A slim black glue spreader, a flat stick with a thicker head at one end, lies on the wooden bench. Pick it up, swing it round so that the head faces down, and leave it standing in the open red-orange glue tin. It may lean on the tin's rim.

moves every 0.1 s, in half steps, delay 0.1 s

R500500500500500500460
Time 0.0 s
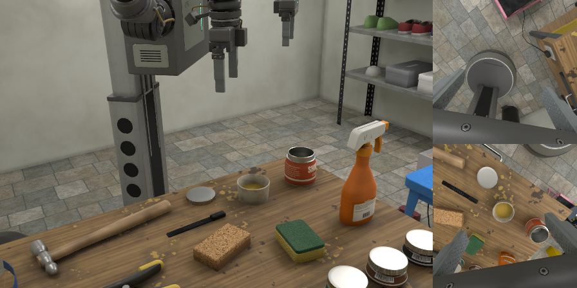C524 R501570486500600500527500596110e440485483 L551567584500600500473500404110e527471643

R494512490500496498460
R483532477500488496460
R472554461502480494500
R464570450502474490460e451552472
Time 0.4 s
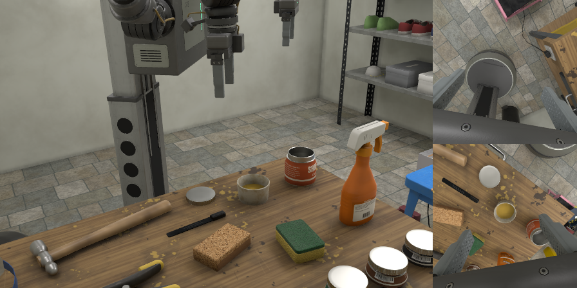C524 R499574482502600500521499598087e438488481 L551567584500600500473500404110e527471643

R462578444501470488460e441560475
R462576444499468486500e441572475
R462576448499466488500
R464574448499464488500
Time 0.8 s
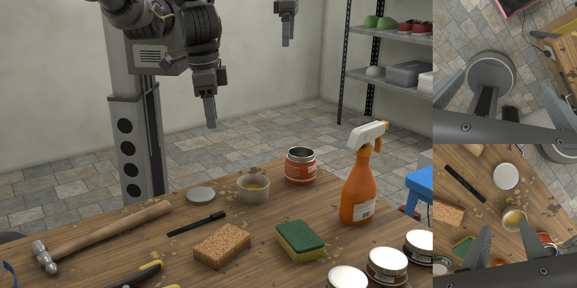C524 R491590471510599503499497600040e427502475 L551567584500600500473500404110e527472643

R462574448501464488500
R462574448501466486500
R462574448499466486500
R460576448499466488500
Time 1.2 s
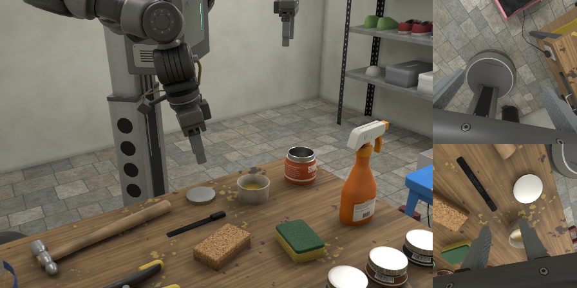C524 R484606460518598508474497596040e417513473 L551567584500600500473500404110e527471643

R462574450500470490500
R464568454500474490500
R470556461500482492500
R477542471500490496500
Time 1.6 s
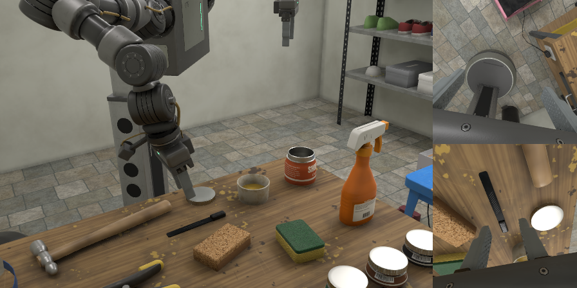C524 R476621450524596513454499589040e416519472 L551567583500600500473500404110e527471643

R487524483
R494508492498498500500
R500500500
hold
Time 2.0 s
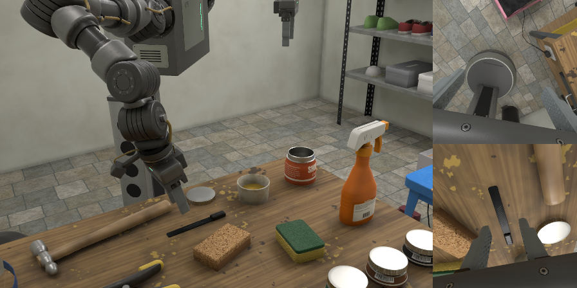C524 R473626446524596514451500587040e416522471 L551567584500600500473500404110e527471643

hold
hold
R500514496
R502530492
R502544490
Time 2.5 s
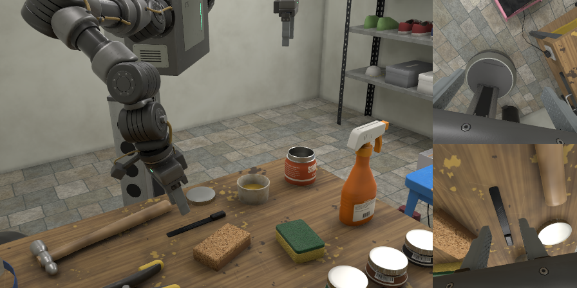C524 R473627446524596514451500587040e417522470 L551567584500600500473500404110e527471643

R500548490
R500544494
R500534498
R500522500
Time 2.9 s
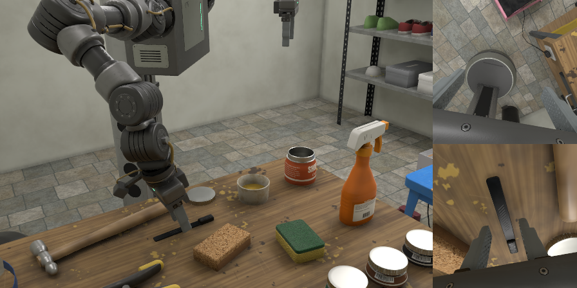C524 R474637444524596514451500587040e419530468 L551567583500600500473500404110e527471643

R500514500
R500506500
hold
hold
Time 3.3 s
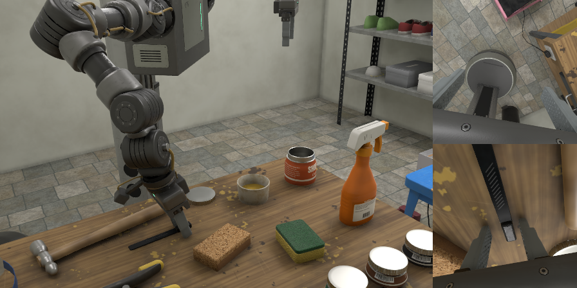C524 R474640444524596514451500587040e420532468 L551567584500600500473500404110e527471643

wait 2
R498484500
R492470496
R477458489
R461458482
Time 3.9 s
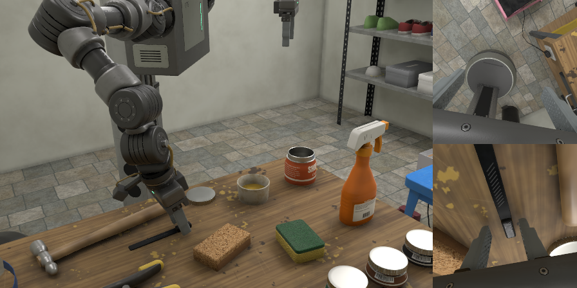C524 R473637444524596514451500587040e419530468 L551567583500600500473500404110e527471643

R449470472
R443490470500498500500
R443512470
R449526472500498500500
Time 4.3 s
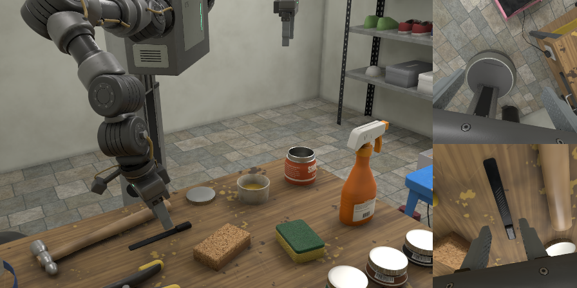C524 R463631439524596514451500587040e416523470 L551567584500600500473500404110e527471643

R463534482
R477534489
R492526496
R496520500
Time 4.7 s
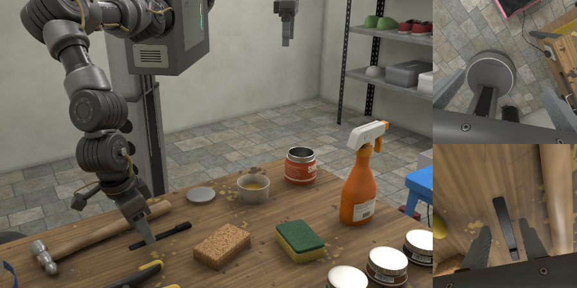C524 R455637434524596514450500586040e417526470 L551567583500600500473500404110e527471643

hold
R500502500
hold
hold
R500500500500500500460
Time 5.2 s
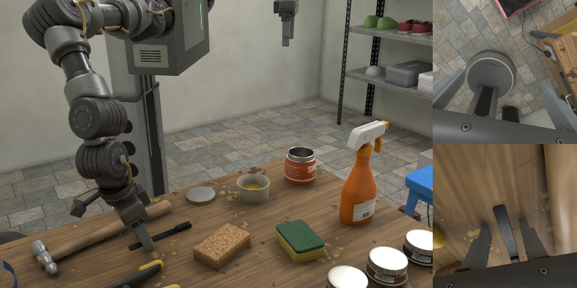C524 R455640434524596514450500587040e417528469 L551567584500600500473500404110e527471643

hold
hold
hold
hold
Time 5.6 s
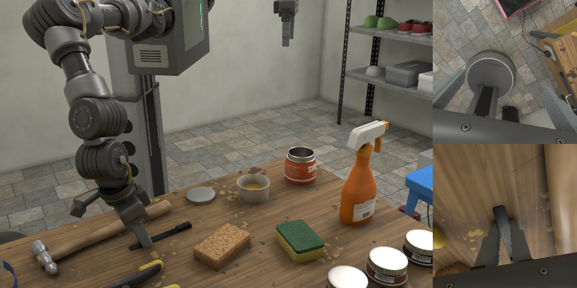C524 R455640434524596514450500587016e417528469 L551567584500600500473500404110e527471643

hold
R502492502500498500500
R504480504498496498500
R510470506490488494500
R516466509482478493500
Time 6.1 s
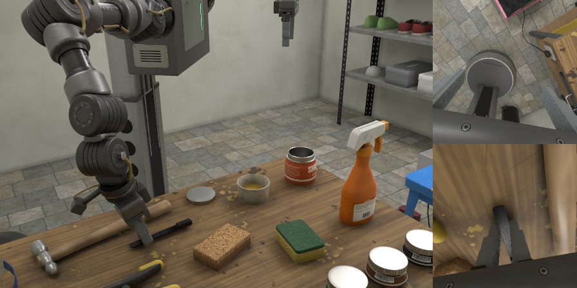C524 R455637434525596513448502585015e417527469 L551567583500600500473500404110e527471643

R523466513478472491500
R527466515477470489500
R529468515477470489500
R533468517476470489500
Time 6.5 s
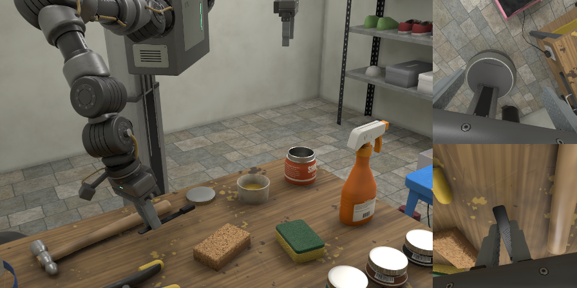C524 R460630437530595503433518572015e414519472 L551567584500600500473500404110e527471643

R537468518476472489500
R541468522476470489500
R543468522476470489500
R545470524476470489500
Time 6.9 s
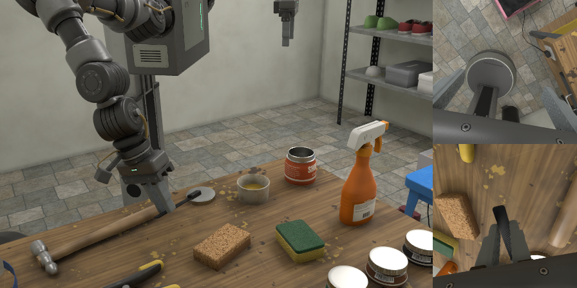C524 R468624441537593494421535551015e411513475 L551567584500600500473500404110e527471643

R545470524476472491500
R547470528474472491500
R549468528474472491500
R553468530474470491500
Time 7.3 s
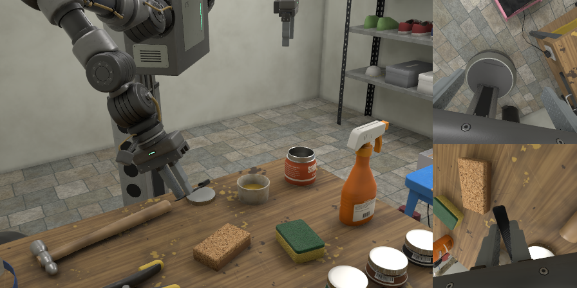C524 R478618446545588485416548526015e410509477 L551567584500600500473500404110e527471643

R553470530474472491500
R555470532474472491500
R553470532474472491500
R556470534474470491500
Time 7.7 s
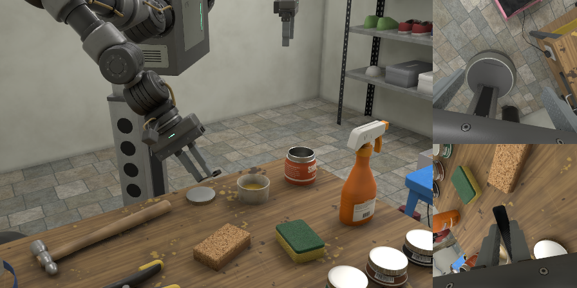C524 R489611453554581479416555498015e410508478 L551567584500600500473500404110e527471643

R558472536474470493500
R560472535474472493500
R560474535474472493500
R560474535474472493500
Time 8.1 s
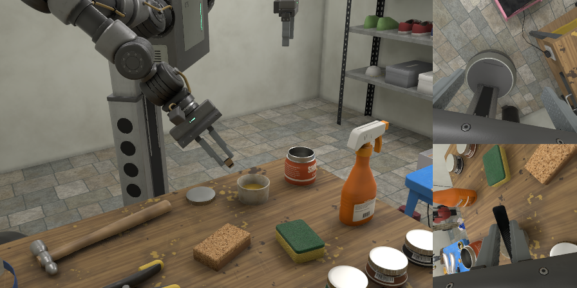C524 R501605460563574476423556470015e411510476 L551567584500600500473500404110e527471643

R560474535474472493500
R562472537472472493500
R562472541472470495500
R564474541474470495500
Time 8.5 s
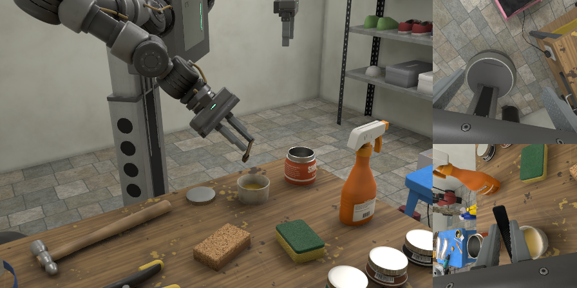C524 R514600468571566476434550444015e413516473 L551567584500600500473500404110e527471643

R562478541474472495500
R564478541474472495500
R564478539474472497500
R564478541474470497500
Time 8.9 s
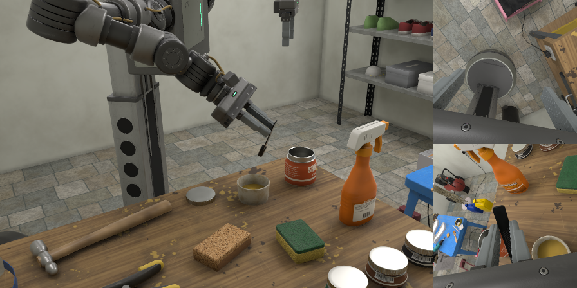C524 R527595476578560480449539423015e418525469 L551567584500600500473500404110e527471643

R562480541472470497500
R562482543474470497500
R562484541474470497500
R562486541474470499500
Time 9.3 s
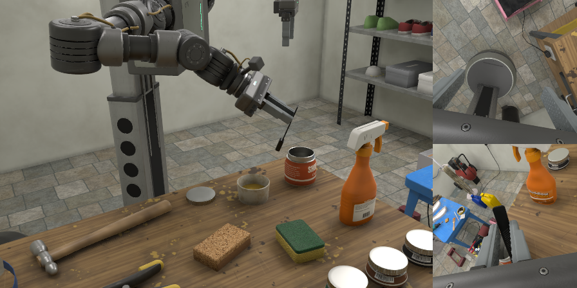C524 R540591485582555486469523408015e425541466 L551567584500600500473500404110e527471643

R558490542476472499500
R554492540478474499500
R545496532480476499500
R533498525484480501500
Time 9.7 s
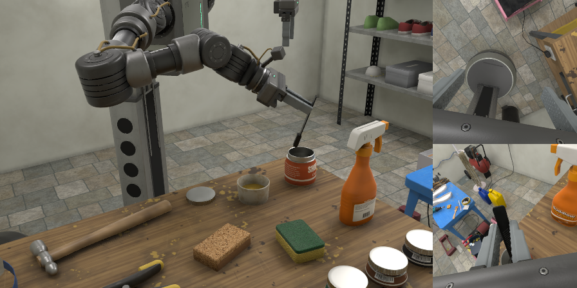C524 R552589493585552493488506401015e437558465 L551567584500600500473500404110e527471643

R519498515490488500500
R508498508
hold
hold
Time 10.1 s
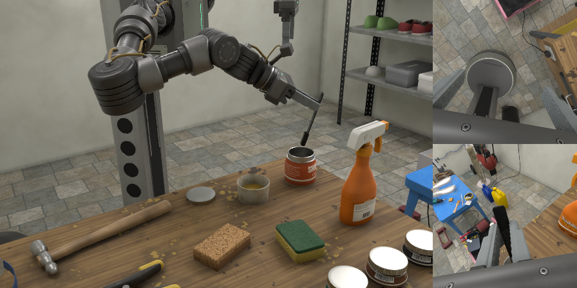C524 R556589496585552497496500400015e443563466 L551567584500600500473500404110e527471643

R500518500
R500540500
R500556500
R498560500
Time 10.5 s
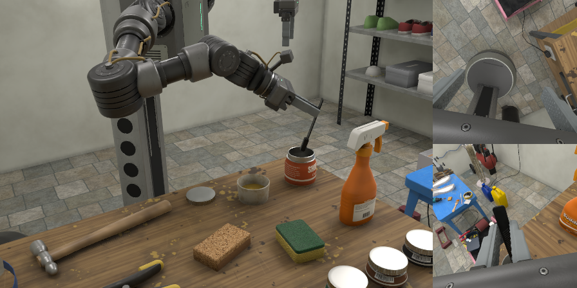C524 R556594496585552497496500400015e442564467 L551567584500600500473500404110e527471643

R498564500
R500562500
R500552500
R500540502
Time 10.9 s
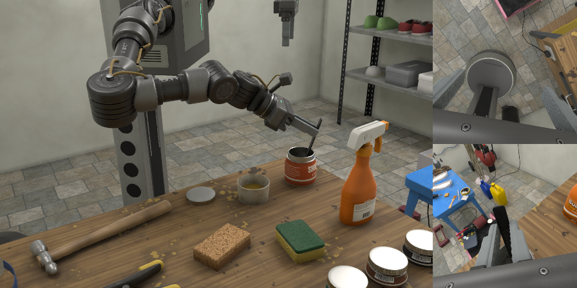C524 R556607496585552497496500400015e440570468 L551567584500600500473500404110e527471643

R500528502
R498520502
R498510500
hold
